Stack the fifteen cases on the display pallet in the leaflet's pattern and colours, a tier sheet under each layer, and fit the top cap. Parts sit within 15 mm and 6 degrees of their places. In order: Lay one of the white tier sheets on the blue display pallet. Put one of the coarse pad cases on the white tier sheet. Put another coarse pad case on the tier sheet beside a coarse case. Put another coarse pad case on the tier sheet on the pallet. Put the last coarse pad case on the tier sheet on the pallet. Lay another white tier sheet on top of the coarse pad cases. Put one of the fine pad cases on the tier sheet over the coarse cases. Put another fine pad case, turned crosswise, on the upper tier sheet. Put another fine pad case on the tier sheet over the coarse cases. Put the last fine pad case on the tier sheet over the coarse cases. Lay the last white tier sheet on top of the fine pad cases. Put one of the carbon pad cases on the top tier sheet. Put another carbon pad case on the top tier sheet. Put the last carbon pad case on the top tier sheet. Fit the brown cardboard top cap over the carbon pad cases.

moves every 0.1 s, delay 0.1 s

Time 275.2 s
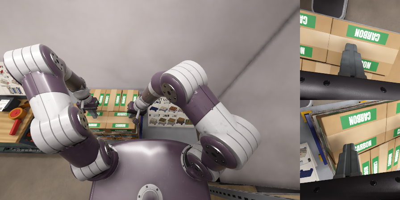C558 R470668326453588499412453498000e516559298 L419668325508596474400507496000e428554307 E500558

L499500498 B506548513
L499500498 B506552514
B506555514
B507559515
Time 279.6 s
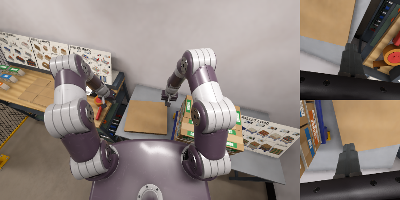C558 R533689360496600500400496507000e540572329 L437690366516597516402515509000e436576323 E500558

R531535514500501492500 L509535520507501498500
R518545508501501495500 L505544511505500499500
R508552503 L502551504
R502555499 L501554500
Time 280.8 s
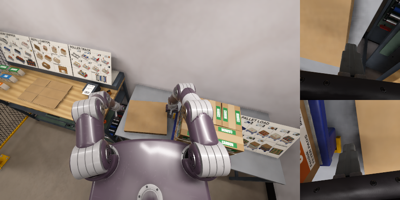C558 R544749366506600499400506508000e543629338 L440750374519595523402517512000e436634328 E500558

R500503499
L500499499
hold
hold
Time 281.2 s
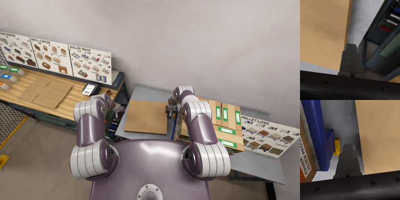C558 R544751366506600500400505508000e543630338 L440751374519595524402517511000e436635328 E500558

hold
R499499500 L500499499
L500499500
hold
L500499499
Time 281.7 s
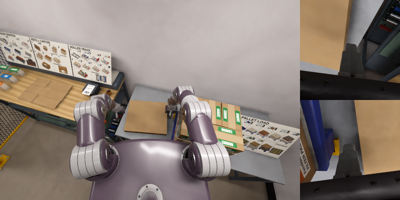C558 R544751366506600500400505508000e543630338 L440751374519595524402517511000e436635328 E500558

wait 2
R500508499 L500508499
R500517498 L499517499
R500525498 L499525499
R500528499 L499528499
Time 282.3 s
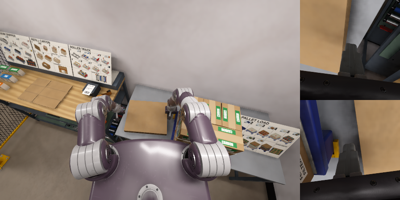C558 R544756366506600500400506508000e543637336 L439757374519595524402517511000e436643327 E500558

R500526498e500531492 L500525498
R499519498 L501518499501500500500
R497509500 L505509499
R495501500 L508501499
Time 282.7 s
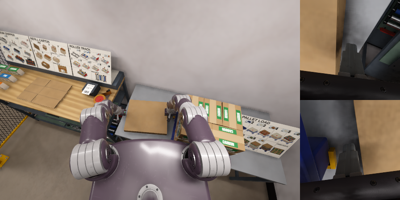C558 R544764366506600500400506508000e542645333 L440764374519595524402517512000e437650325 E500558

R494500499 L510500497
R494500499 L509499498
L506499498
hold
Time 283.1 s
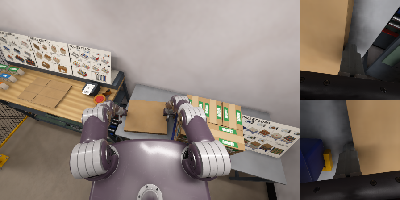C558 R541764366506600500400506508000e541646333 L443765374519595524402516511000e439650325 E500558

hold
hold
R497499500 L504499498
R496498500 L506498498
R496494500 L506494498
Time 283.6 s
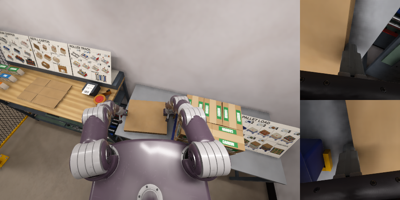C558 R541764366506600500401506508000e541646332 L443765374518595525402516511000e440650325 E500558

R496489500 L506489498
R496482500 L506484497
R496478500 L506480497
R496480500 L505481497
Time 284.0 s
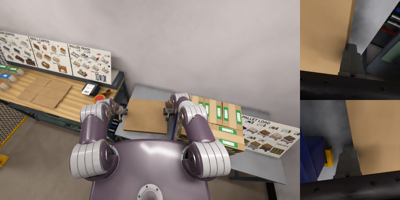C558 R541758366506600500401506508000e540638335 L443759374517595525402515511000e440643326 E500558

R496485500 L506486497
R496491501 L506492497
hold
R496498500
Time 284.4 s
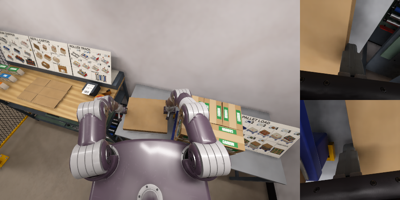C558 R541754366506600500401506508000e540634336 L443755374517595525402515511000e439638327 E500558

hold
R496497500 L506498497
R496489500 L506491497
R496479500 L506481497
R496466500 L506467498
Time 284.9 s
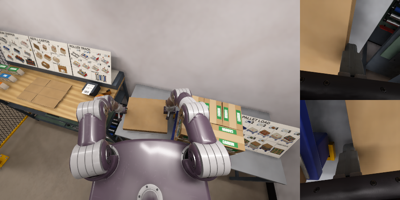C558 R541752366506600500401506508000e540629337 L443752374517595525402515511000e439634327 E500558

R496455500 L506456497
R496447500 L506449497
R497444500 L506445497
R497442500 L506443498
